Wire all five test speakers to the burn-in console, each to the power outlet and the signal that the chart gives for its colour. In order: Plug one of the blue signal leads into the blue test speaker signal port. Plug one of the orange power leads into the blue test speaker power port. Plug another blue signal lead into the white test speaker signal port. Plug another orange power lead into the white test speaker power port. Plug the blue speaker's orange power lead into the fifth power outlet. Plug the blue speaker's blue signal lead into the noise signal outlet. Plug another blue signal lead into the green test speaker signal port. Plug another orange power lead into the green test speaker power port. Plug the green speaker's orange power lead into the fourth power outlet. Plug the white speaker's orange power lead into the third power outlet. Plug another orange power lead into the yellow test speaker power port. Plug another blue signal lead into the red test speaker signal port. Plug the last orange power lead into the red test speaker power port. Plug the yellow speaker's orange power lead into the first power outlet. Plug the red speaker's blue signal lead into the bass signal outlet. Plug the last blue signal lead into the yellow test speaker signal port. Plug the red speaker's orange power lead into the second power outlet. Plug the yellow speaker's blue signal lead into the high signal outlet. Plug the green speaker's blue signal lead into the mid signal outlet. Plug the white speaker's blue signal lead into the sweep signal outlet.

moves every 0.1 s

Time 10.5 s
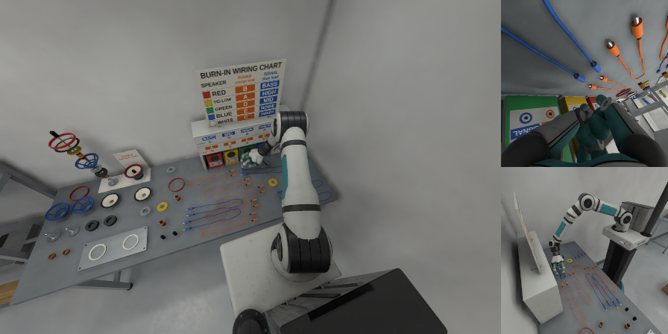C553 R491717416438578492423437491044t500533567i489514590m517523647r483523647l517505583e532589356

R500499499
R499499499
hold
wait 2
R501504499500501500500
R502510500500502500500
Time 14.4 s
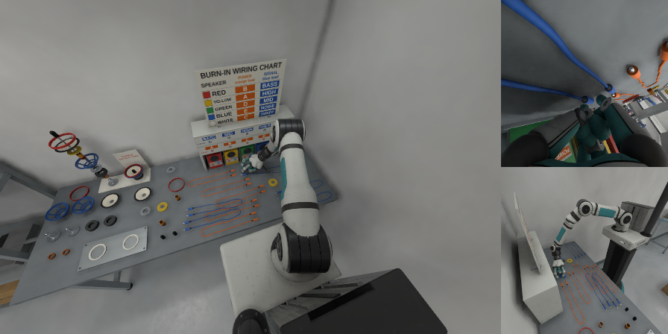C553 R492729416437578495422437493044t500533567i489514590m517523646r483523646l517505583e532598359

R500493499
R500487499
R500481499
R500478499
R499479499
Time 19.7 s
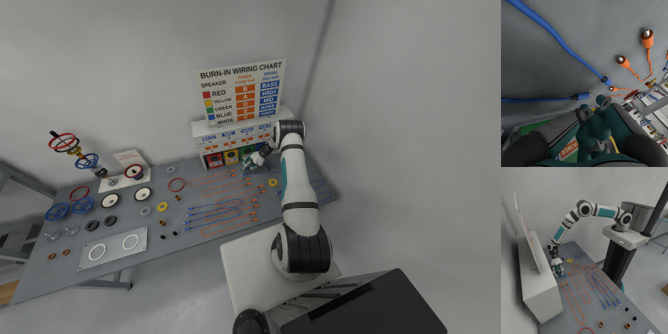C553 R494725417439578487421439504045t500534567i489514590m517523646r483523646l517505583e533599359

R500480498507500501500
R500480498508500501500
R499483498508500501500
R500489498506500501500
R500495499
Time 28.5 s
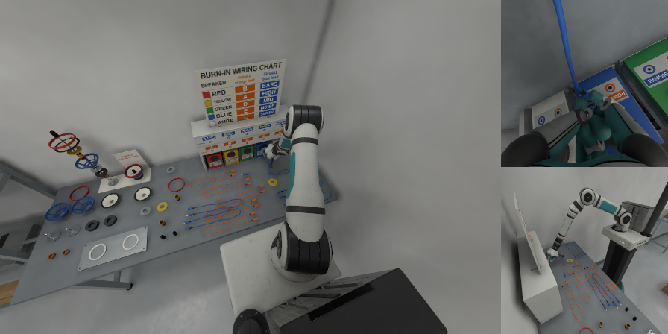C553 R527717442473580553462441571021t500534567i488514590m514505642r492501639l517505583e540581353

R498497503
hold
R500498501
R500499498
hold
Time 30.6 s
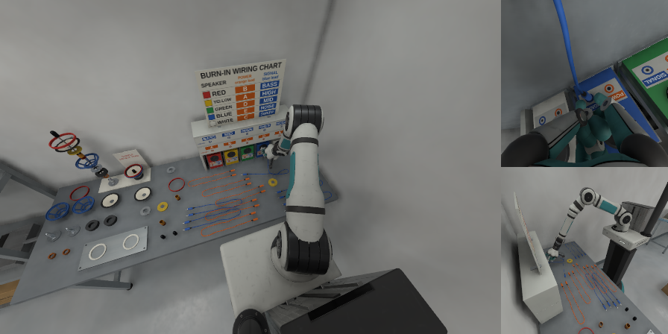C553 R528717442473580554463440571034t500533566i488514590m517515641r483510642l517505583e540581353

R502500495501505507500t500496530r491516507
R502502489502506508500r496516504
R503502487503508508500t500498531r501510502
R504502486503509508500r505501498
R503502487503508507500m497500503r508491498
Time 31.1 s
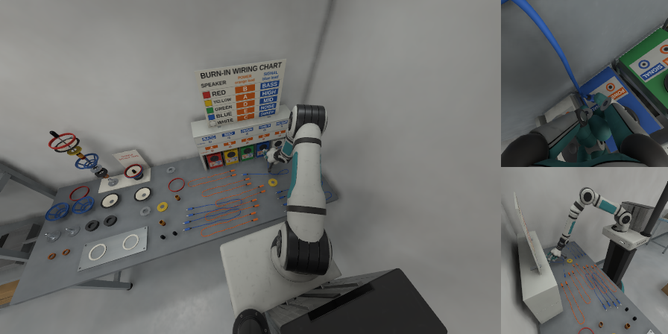C553 R529718436470573561483433572042t500534567i488514590m517515641r481525646l517505583e542581353

R502502492503505504500m494498502r506491500
R501502498m493498501r505493501
R499501503m495499502r504495500
R498500505t500496529m495499502
Rm493499501
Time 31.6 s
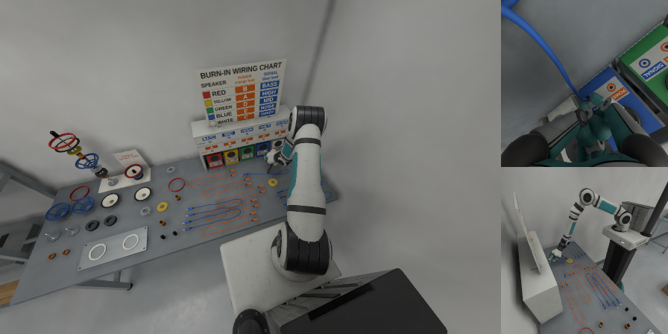C553 R529719436470571563486431571029t500533566i488514590m511510644r488516646l517505583e543582353

Rm492501501
R501500501500501500500m493506503r502499500
R501500501m495511504r503498500
Rm496517505r504498500
Rm498520504r505497499
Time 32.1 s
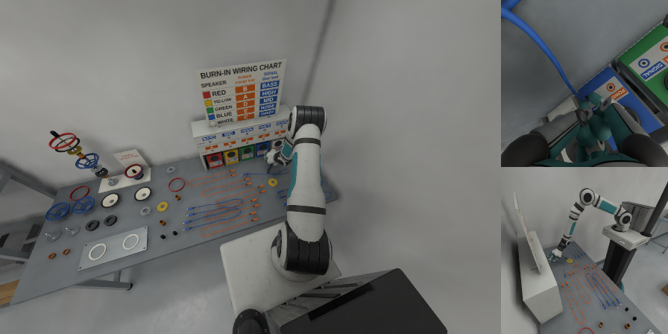C553 R529719436470571564486431571030t500534567i488514590m510512646r488515648l517505583e542582354

Rm496518502r506497497
R500501501m496514499r506496496
Rm500503498r504498496
R499501498
Rr496502502
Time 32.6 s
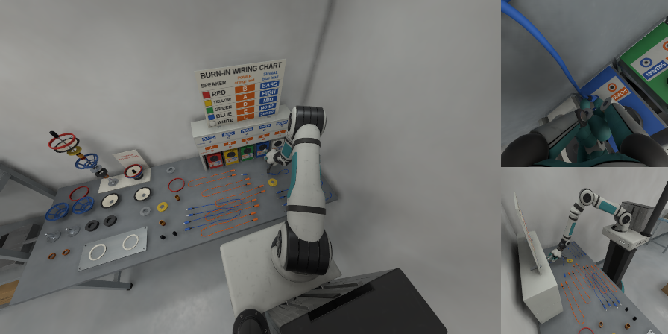C553 R528719437470571564487431571036t500533566i488514590m509529648r492513644l517505583e542582353

Rm501499499r493504504
Rr490504505
Rm500500498r496502502
Rm502488500r506494500
Rm503487501r511490495
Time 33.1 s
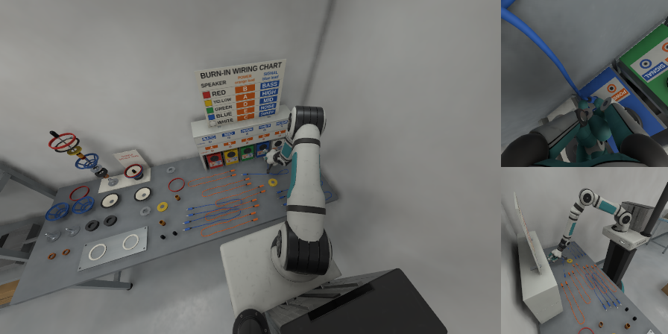C553 R528719437470571564487431571038t500534567i488514590m512525647r487514649l517505583e542583353

Rm505486501r511489494
Rm505486500r511487490
R500500499m502487499r512488490
Rm498490498r513489489
Rr512491489
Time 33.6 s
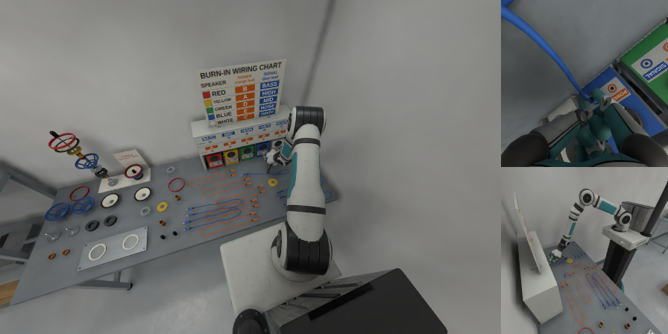C553 R528720437470571564487431571019t500533566i488514590m517508648r499500639l517505583e542583353

Rr512492490
Rm498496499r511494492
Rm499495499r510495495
Rr507499500
Rm499495498r503502502
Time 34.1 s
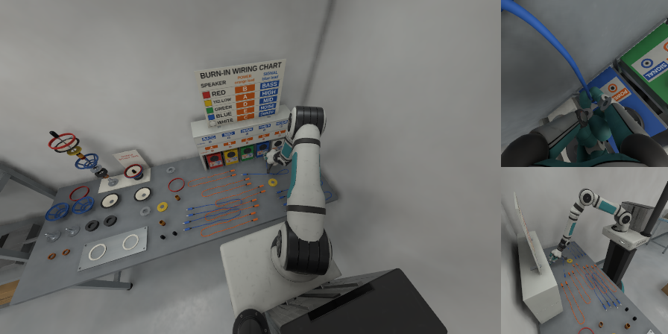C553 R528720437470571564487431571022t500533565i488514590m516503647r506494636l517505583e542583353

Rt500498530r498506506
Rm499497499r493510507
Rm497512501r491514510
Rm496514501r496508502
Rm496513501r499509501
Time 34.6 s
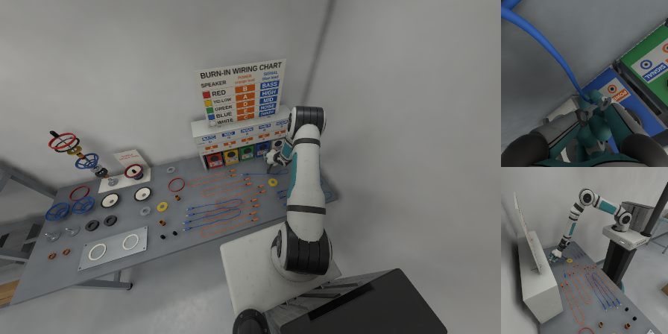C553 R528720436470571563487431571018t500533566i488514590m513508645r498503642l517505583e542583353

Rm496513500r500510501
Rm494514500r501511501
Rt500498530m494514499r500513502
Rm494514499r498514504
Rm495515499r495517507
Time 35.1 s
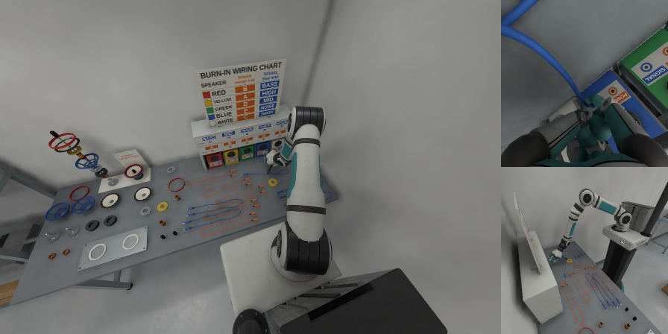C553 R528721435470572563486432572026t500533566i488514590m511514642r496511642l517505583e542583354

Rm496517501r493517508
hold
hold
Rm507506505r493507503
Rt500497530m509508506r492504501
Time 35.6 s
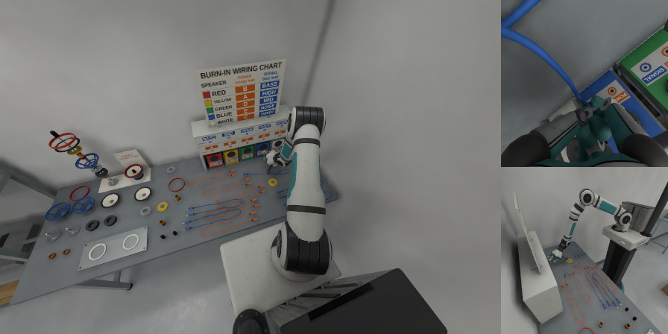C553 R528720436470571564486431571040t500534567i488514590m513518643r486524649l517505582e542583354

R501494505t500496530m511510506r492501500
R501494500m507507504r497499499
R501491498m501502502r501498498
R500501499t500497530m497499500
Rm496497499r502499498
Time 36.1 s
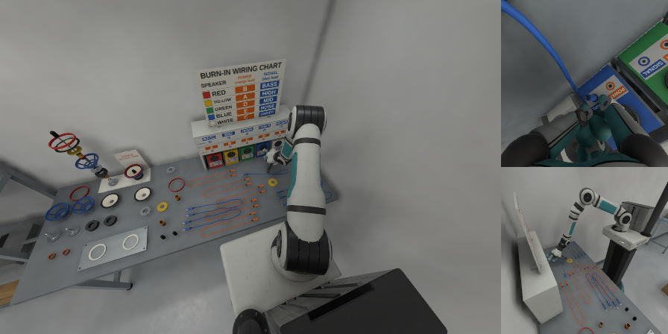C553 R528719437470571564487431571046t500533566i488514590m519525647r483523648l517505583e542582353

hold
R500498499
hold
R500497498
R500494494
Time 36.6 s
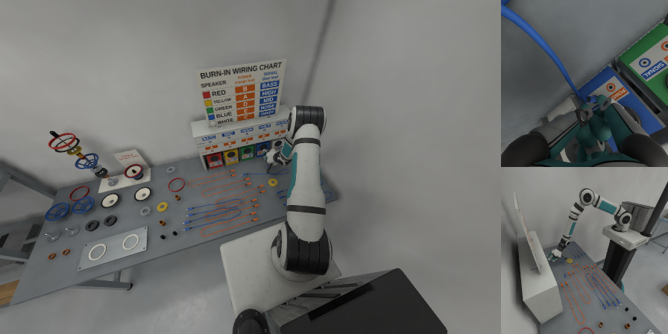C553 R528719436470571564487431571045t500534567i488514590m517524647r483523647l517505582e542582353

R500491492t500496530
R500493494499499500500
R500497498
R500500500500500500500t500498531
hold
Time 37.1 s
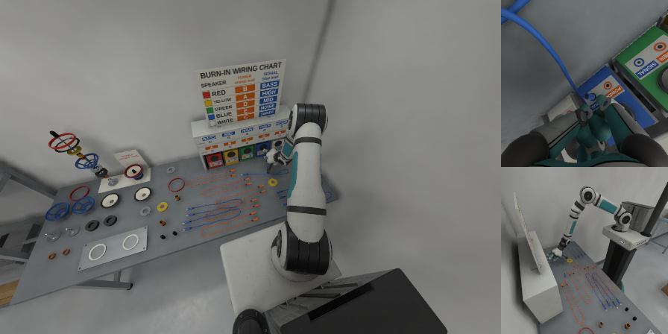C553 R528717435470572563486431571044t500533566i488514590m517524647r483523647l517505582e542580352

R500499499
Rm495493500r505493500
hold
Rm494493500r505493500
Rm496495499
hold
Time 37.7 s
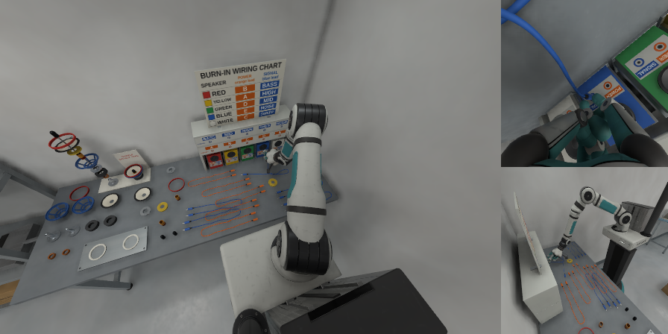C553 R528717435470572563486431571032t500533566i488514590m511516647r489516647l517505582e542580352

Rt500497530
hold
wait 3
R501501498502500496500
R503503497503500493500
R503504495502500493500t500496530
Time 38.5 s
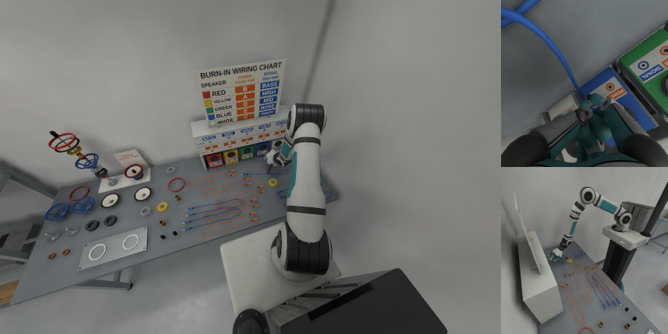C553 R529718434475572565482430570031t500533566i488514590m511515646r489515647l517505582e541580352

R502504496501500494500
R501503499t500497530m500500501
R500501503
R499500504
R498499504m499500500
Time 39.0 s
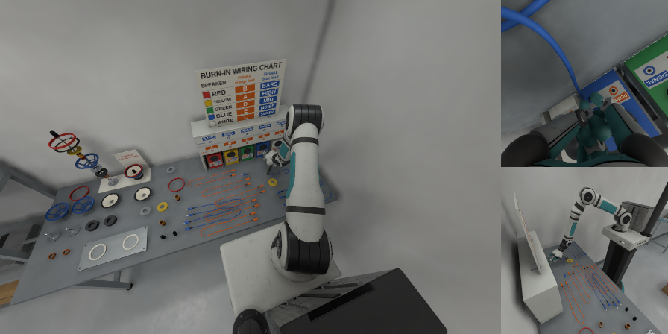C553 R529719435477572565479431569030t500533566i488514590m511513646r489515647l517505582e540581353

R499499503t500497530m498502500
Rm498505500r501500500
Rm497508501r502500500
Rt500496530m497511502r502501500
R500498501501501500500m490497499r506494499
